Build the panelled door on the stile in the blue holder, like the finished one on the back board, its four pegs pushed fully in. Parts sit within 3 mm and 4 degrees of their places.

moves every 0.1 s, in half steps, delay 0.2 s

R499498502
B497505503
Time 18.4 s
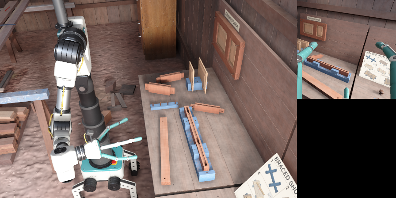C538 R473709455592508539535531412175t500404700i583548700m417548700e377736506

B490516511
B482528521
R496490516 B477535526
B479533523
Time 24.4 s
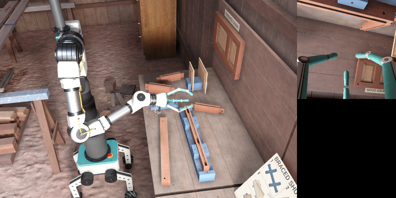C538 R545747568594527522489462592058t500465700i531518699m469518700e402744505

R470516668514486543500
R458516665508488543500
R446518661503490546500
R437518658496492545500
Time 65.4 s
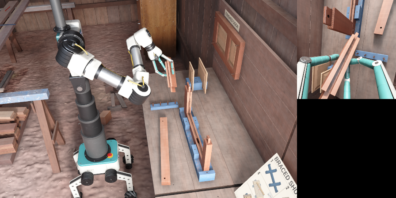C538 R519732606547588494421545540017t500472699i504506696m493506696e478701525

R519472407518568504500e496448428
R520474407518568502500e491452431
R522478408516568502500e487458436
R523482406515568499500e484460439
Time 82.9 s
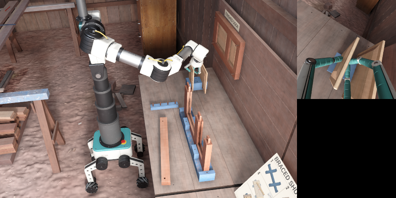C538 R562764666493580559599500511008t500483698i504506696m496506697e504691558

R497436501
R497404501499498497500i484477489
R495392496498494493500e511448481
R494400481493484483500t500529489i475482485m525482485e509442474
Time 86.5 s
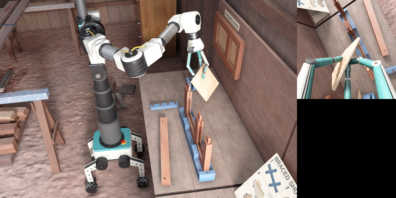C538 R556699548518595475435530569008t500483698i504506696m496506697e476647507

R493470408472456518500
R493472408472458520500
R493474408471458522500
R494476409472458524500
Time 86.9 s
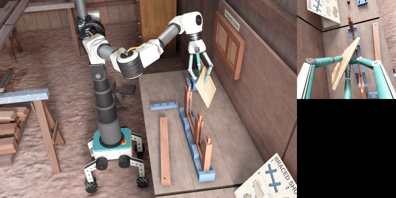C538 R556694531516592464416532545008t500483698i504506696m496506697e472647504

R493476408472458524500
R493478408473460527500e478496486
R493482408473462527500e478498486
R494488409475462529500e483496489
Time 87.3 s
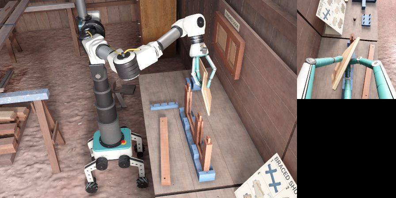C538 R555691514513588454404523518008t500483698i504506696m496506697e468647502

R494498417477464530500
R495518437479468529500
R495536460483474524500
R496532482489484513500
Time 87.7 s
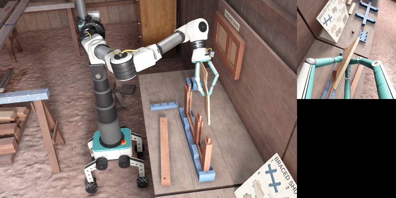C538 R554691499509583444400507495008t500483698i504506696m496506697e466647500

hold
hold
R497496503
hold
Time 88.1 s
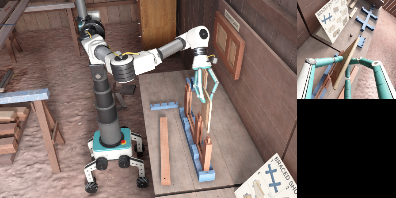C538 R554695495508580441401500487008t500483698i504506696m496506697e465648500

hold
hold
hold
R496494505
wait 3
R497498501504500499500
R496500499508500501500
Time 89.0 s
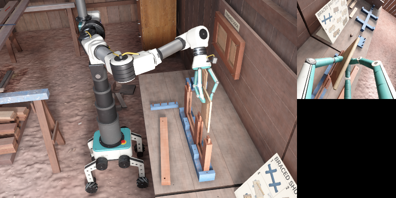C538 R554695496508580441401501488008t500483698i504506696m496506697e465648500

R494504498508500501500
R496506501
R496512501504498499500
R498516499
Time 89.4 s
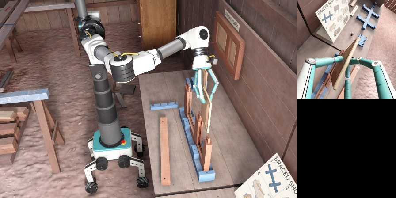C538 R554696495508583444401501488008t500483698i504506696m496506697e465649499

R498522495504500499500
R497524490506500500500
R497526490508500501500
R498524493506500500500
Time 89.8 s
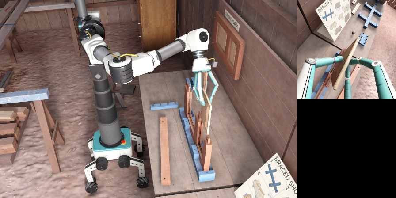C538 R554700495508584446401501487008t500483698i504506696m496506697e463650498

R497522497504500499500
R498522499
R497524503
R496524505498500499500
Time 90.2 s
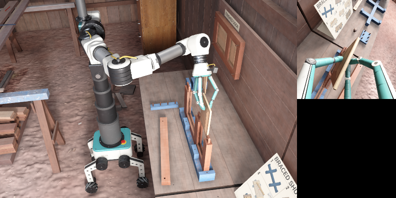C538 R554705493508586449401501487008t500483698i504506696m496506697e462651498

R496516505
hold
hold
hold
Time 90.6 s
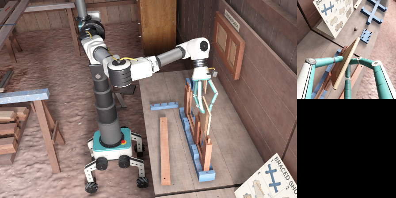C538 R554709493508586449401501487008t500483698i504506696m496506697e462652498

hold
R497516508496500499500
R497536514494500500500
R496564516492500499500
R497580514494500500500
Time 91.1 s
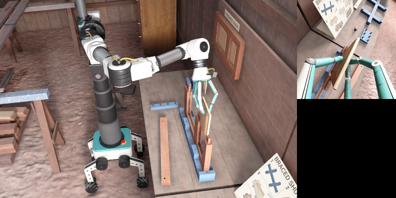C538 R554711494508585448401501487008t500483698i504506696m496506697e463653498

R495594509e506524502
R495596507498500499500e509520503
R496592505
R497586503
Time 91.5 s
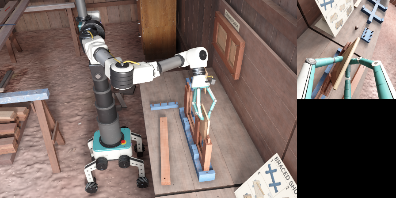C538 R554725495508583445401501487008t500483698i504506696m496506697e464657498

R497574501
R497560501
R497544503
R497532503
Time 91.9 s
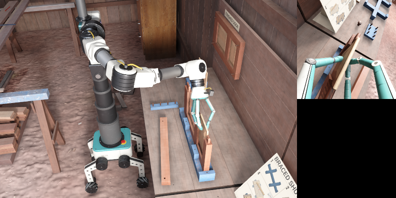C538 R554740495508583445401501487008t500483698i504506696m496506697e466661499

R497526503
R497520503
R497512503
hold
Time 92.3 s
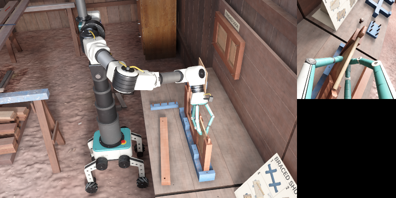C538 R554747495508583445401501487008t500483698i504506696m496506697e466663500

hold
Rt500521493i481486490m519486490
Rt500507498i493495497m507495497
Rt500499500i501500500m499500500
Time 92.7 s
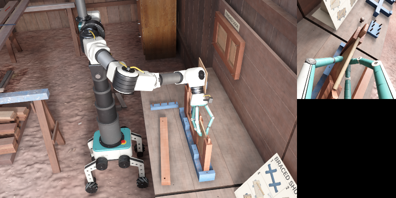C538 R554748495508583445401501487010t500483698i505507697m496507697e466663500

R497500501t500499500i501500500m499500500
Rt500499500i501500500m498500500
Rt500498500i501501500m498501500
Rt500494500i507503500m493503500
Rt500488500i518507501m483507501
Rt500492501i515505502m485505502
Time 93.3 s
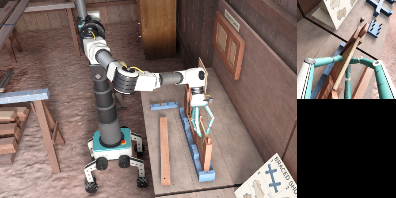C538 R553748495508583445401501487015t500480699i507508697m493508697e466663500

Rt500497501i509503502m490503502
R497492503t500502500i503501501
R496470511
R495442520t500501500m499500500
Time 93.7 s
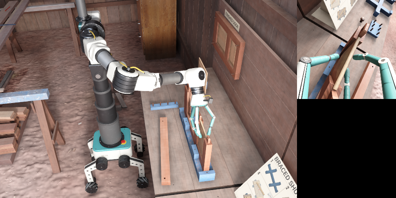C538 R553748495508583445401501487043t500470700i523514699m477514699e466663500

R494414530502504494500
R491398537506512489500m499500500
R484396550513524481500
R475406563520532475500e479474486
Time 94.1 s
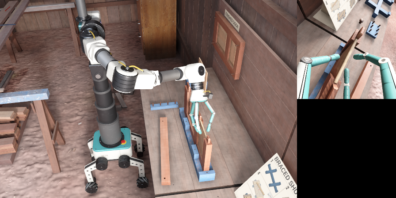C538 R553738499509583445401503488043t500472699i524515699m476514699e465660499

R470422577523540470500e479476488
R468436588526542469500
R470448595527546472500
R473460599528546474500
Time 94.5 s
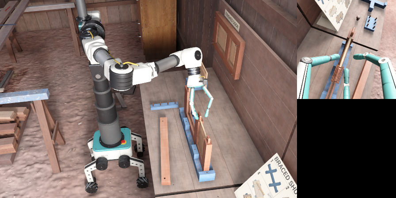C538 R550724510512588453402518508043t500472699i524515699m476514699e462656497

R478466603528546476500
R480472603529546478500
R484476605529548478500
R486482603530548481500
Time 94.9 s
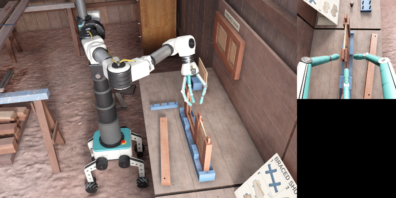C538 R546717527516592464412530538043t500472699i524515699m476514699e462655498

R490486605529550483500e519490511
R493488604531550485500
R497490603530550487500
R501492604531550490500
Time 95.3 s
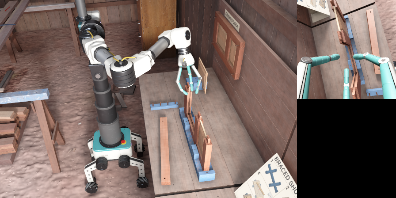C538 R544715546518595476431530566043t500472699i524515699m476514699e467653500

R503496603532550492500
R508498603532550494500
R510500601531552496500
R515500601531552496500e535500527
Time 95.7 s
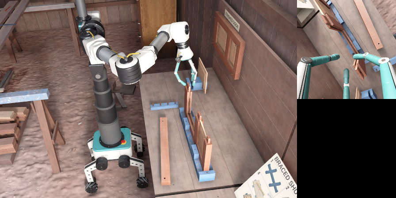C538 R545714564518598488456519587043t500472699i524515699m476514699e473653504

R517502600532552501500
R520504598531550503500
R523506597530550504500
R524508598530550506500
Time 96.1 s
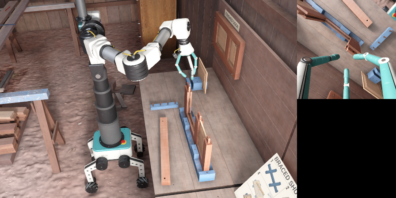C538 R548715582518598500485502599043t500472699i524515699m476514699e481653510

R529508597531552509500
R530510596530552511500
R534512595529550513500e536512541
R536514596529550515500
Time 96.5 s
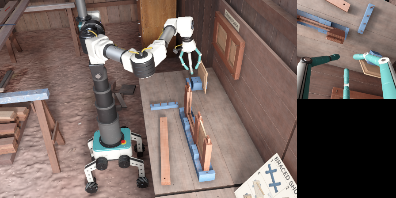C538 R552717599515598513516485598043t500472699i524515699m476514699e488655518

R538516594528550516500
R540518595527548518500
R544520592527548520500
R545522593526548522500
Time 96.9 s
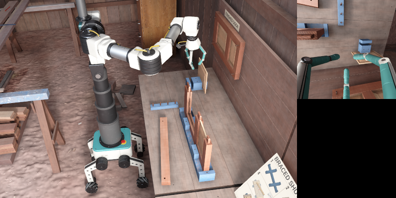C538 R559719616511596525546473585043t500472699i524515699m476514699e495658527

R548524592527548525500
R548528592526546528500
R551532588523544530500e533528573
R551538588523544532500e534528582
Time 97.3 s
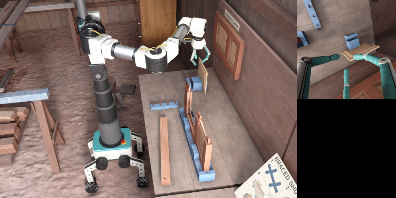C538 R567723633507593537571470563043t500472699i524515699m476514699e502663539

R552544587523544532500
R550550586522544533500
R548560581519542535500
R542568572519540536500
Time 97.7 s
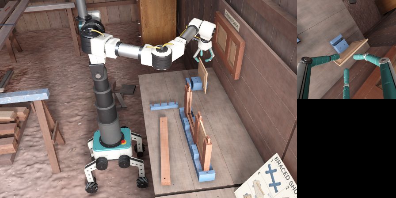C538 R576730649500587549590479538043t500472699i524515699m476514699e508668554

R528574559515532531500
R514572543510524525500
R503550527506514513500
R500524513504508506500
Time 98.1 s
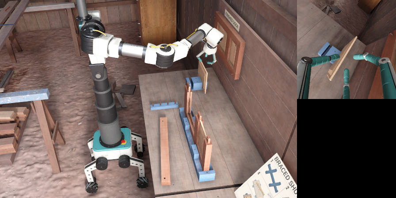C538 R582742661494581558599496516043t500472699i524515699m476514699e510677569

hold
hold
hold
hold
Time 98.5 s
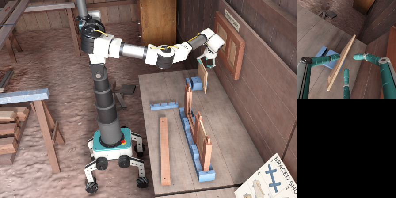C538 R583747663493580560599500511043t500472699i524515699m476514699e510679571

hold
hold
R496498501
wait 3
R497516508498500499500
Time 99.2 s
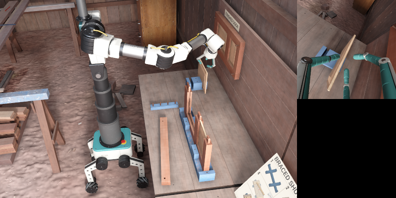C538 R583747663493580560599500511043t500472699i524515699m476514699e509679570

R496534511
R494546517
R496548518e499516532
R496546518
R496544518
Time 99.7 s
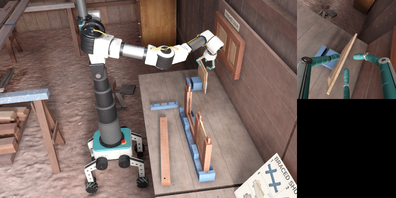C538 R582753665493580560599500511043t500472699i524515699m476514699e509682574

R495540515
R495536513
R496526511
R497518508
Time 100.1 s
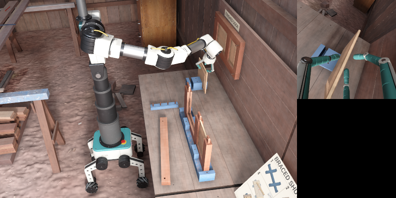C538 R582761667493580560599500512043t500472699i524515699m476514699e509685578

hold
hold
hold
Rt500503500i498498500m502499500
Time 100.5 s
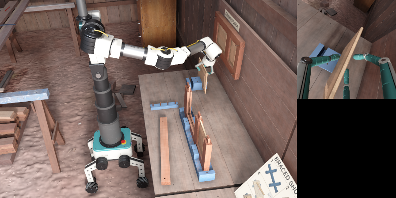C538 R582764668493580560599500511043t500472699i524515699m476514699e508686580

Rt500505500i497497500m504498500
Rt500505500i497497500m504498500
Rt500505500i496498500m504498500
Rt500505500i496498500m504498500
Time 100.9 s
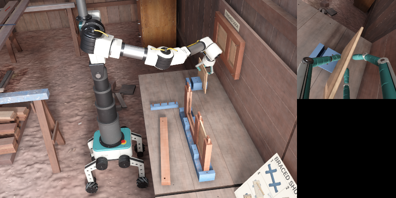C538 R582764668493580560599500511035t500477699i521512699m479512699e508686580

Rt500505500i496498500m504498500
Rt500505500i496498500m504498500
Rt500505500i496498500m504497500
Rt500499500i501500500m504497500
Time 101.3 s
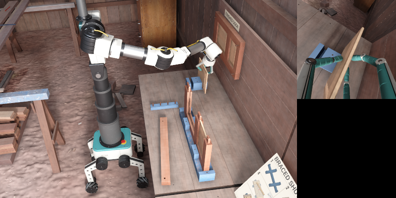C538 R582764668493580560599500511024t500482700i517510699m484510699e508686580

Rt500505498i495496498m505497498
Rt500517494i482489493m517489493
Rt500528489i470482486m527483486
Rt500530487i473480485m527480485
Rt500531487i482480489m520480488
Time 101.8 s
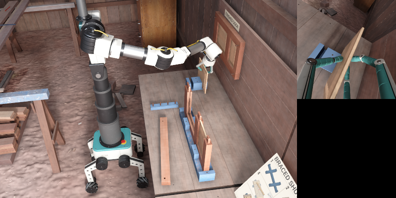C538 R582764669493580560599500511011t500484699i507508697m494508697e508686580

Rt500528488i484479489m519479488
Rm518478488
Ri485478489m517477488
hold
Ri486478490m516477489
R497482503
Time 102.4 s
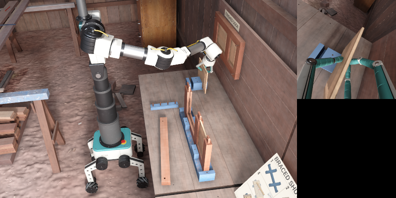C538 R582764668493580560599500511008t500484698i504507696m496507696e508686580

R495454502t500530488i487478490m515477489
R496422501i488478491m514477490
R496396499e511452470
R493384483498502495500i490477491m513477490
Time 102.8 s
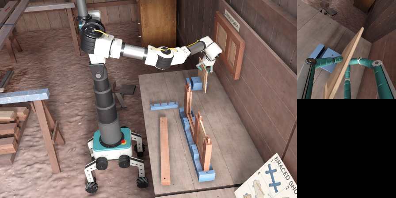C538 R582761669493580559599500511008t500483699i504506696m495506696e509684578

R483386458493502491500
R472396429490504486500
R465406407490504486500t500531487i491477492m511477490
R464416398492504487500i492476492e475452381
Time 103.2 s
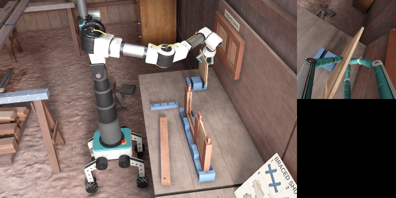C538 R581742664497582557599497510008t500483699i504506696m495506696e509674564

R466424394491504488500i493476492m510476491
R464428392493502491500
R465432390493502491500t500532487i495476493m509477491
R466432388494502492500
